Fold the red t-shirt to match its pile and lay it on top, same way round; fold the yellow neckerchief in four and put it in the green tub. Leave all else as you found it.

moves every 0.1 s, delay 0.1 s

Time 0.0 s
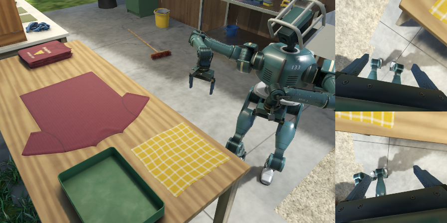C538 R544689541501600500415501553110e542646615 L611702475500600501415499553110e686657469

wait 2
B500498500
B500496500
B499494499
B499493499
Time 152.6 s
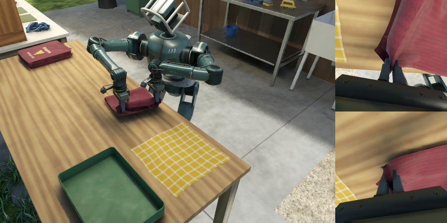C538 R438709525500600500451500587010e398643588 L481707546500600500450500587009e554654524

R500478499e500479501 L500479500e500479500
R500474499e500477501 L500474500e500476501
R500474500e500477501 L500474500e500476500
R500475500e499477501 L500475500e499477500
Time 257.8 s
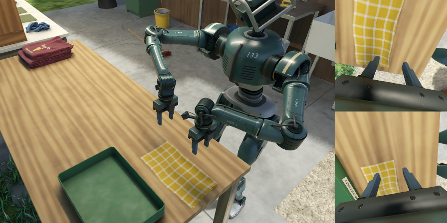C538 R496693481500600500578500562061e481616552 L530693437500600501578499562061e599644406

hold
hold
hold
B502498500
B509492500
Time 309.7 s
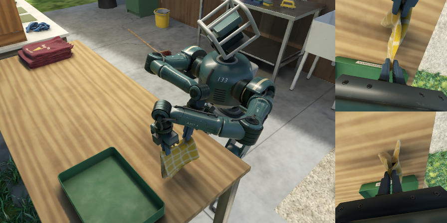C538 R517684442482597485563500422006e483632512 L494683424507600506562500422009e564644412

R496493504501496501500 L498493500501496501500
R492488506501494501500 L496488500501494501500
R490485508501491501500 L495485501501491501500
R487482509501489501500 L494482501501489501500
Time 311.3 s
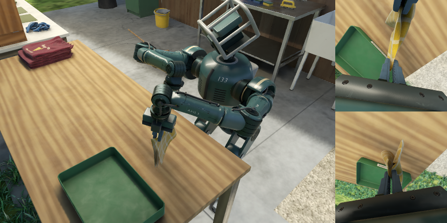C538 R492666454481596479596513475006e468628531 L485666427489599512596514474009e563636415

R480497505502487504500 L494496500500487504500
R481498504502487503500 L494497498501487503500
R481498503502488503500 L494498498501486503500
R482499501501488504500 L494499497500486504500
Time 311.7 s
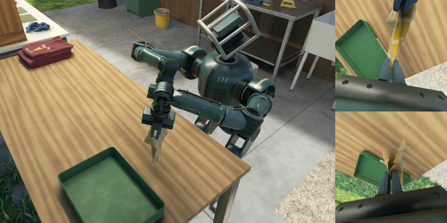C538 R484665455481595476598518493006e465629536 L482665427482598511598519493008e563636415

R482500499501488505500 L494500496499487505500
R482500498500489506500 L494500495498488506500e507497497
R481500497499490507500 L493500494498489506500e509498497
R481500496499489507500 L493500494497489507500e507498497
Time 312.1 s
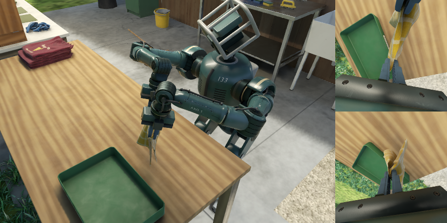C538 R477665454477593472596527509006e463630539 L479664427473596505596527509008e566635414

R480501495499489507500 L493500493497488507500
R479501494498490507500 L493500493497488507500
R479500494498490507500 L493500493497488506500
R479499493498489507500 L492500492497489506500
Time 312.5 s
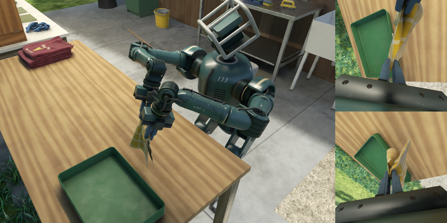C538 R469665452473590465590536523006e462632541 L476664425463593497590537523008e567635413

R478500492498489507500 L492500491497489507500
R477500491498490508500 L492500490497488507500
R477500490498490508500 L492500490497488507500
R477500489499490507500 L491499489497488507500
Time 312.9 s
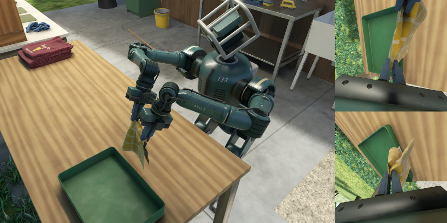C538 R461664447471585457581546536006e460634543 L472664422455588488581546535008e568635412

R477501489499490507500 L490500488497488507500
R477500487498490507500 L490500488497488506500
R476500487498490508500 L490500487497489506500
R475500485497492509500 L488500486495491507500e498497502
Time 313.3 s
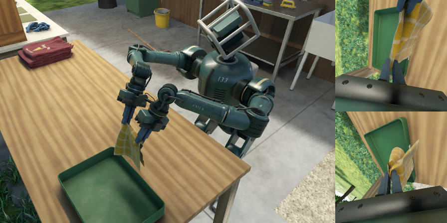C538 R453664442470581450570555546006e459636542 L467663419449583478570555546008e567635413

R474501483495495510500 L486501484494493509500
R471502481493498510490 L482501480492495510500
R470504479492499510500 L478504477492497510500
R468506478492499511500 L473506474491498510500
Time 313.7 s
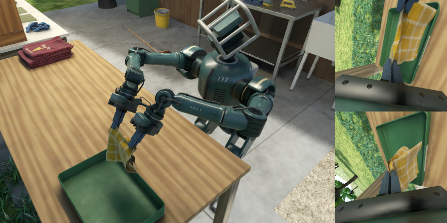C538 R442664433463571440559568544002e459640540 L459664412440573467558568545003e565637413

R467507477493500511500 L472507473491498509500
R467507477492500511500 L471507472491498510500
R468509478492500511500 L472508472491498510500e487511505
R469510479493500510500 L473510474492499509500
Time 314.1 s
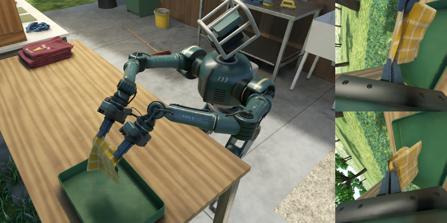C538 R430667423454558432547580537002e460645535 L446667402431559458546581537003e559642415

R470510480494500509500 L475510475493499508500
R471511480494501508500 L476512476493499507500
R472514481494501508500 L477514476493499507500
R472517482494501508500 L477516477494499507500
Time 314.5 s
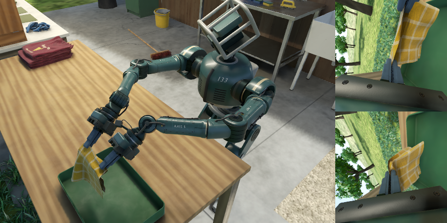C538 R419672415449546428537588530002e463651528 L435671393425547453537588529003e552648419

R473517483495501507500 L478517478494499506500
R476517484496501506500 L480517479495499506500
R479515486496501505500 L483515481495499505500
R483512490497501505500 L488512485496499504500
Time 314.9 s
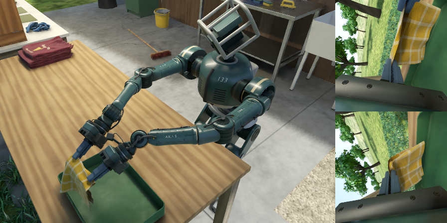C538 R410679407445537425530592524002e471658517 L426678386422537450529593524003e544656426

R487509495498501504500 L492509490497499503500
R492505499 L497505494
hold
R497501501
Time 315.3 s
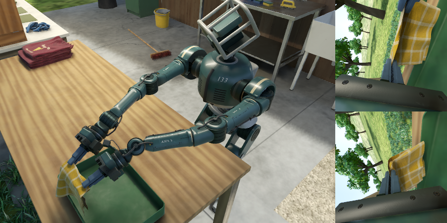C538 R407681406444534424527594522002e475660513 L424680384421534449526594522003e541658429

hold
R497501502
hold
hold
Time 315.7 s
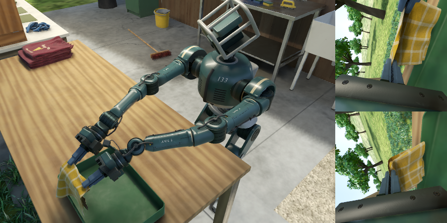C538 R407681406444534424527594522002e476660512 L424680384421534449526594522003e541658429

hold
hold
hold
hold
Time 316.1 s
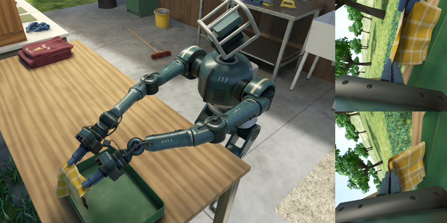C538 R407681406444534424527594522002e476660512 L424680384421534449526594522003e541658429

hold
hold
hold
hold
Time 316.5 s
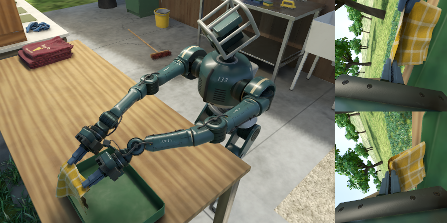C538 R407681406444534424527594522002e476660512 L424680384421534449526594522003e541658429

hold
hold
hold
hold
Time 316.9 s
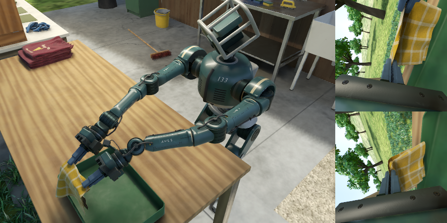C538 R407681406444534424527594522002e476660512 L424680384421534449526594522003e541658429

hold
hold
R498500502501501499500 L502500497501499498500
R499499503501501498500 L503500498501499497500
